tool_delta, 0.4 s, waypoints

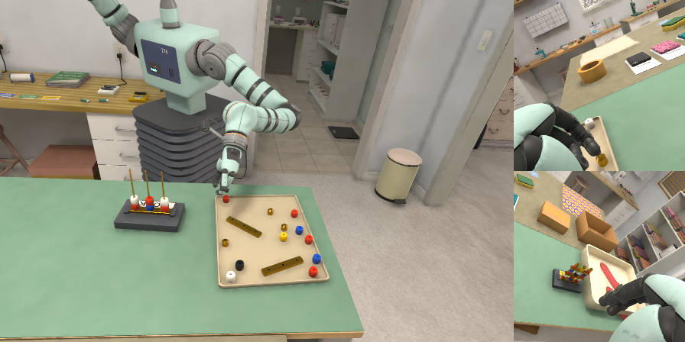R -503 62 917, 0 100 0, -56 0 -83, 81, tips 13 -10 103, 18 89 104, 3 90 105. L -62 443 599, -34 91 -23, -27 14 95, 15, tips 14 -20 91, 14 -58 92, 5 -36 62. Base. Camera 536, 5 53 85, 100 -9 0

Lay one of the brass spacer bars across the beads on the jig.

R500500500 L477485502488488532497t500500500i500501500m501500500 B500500500
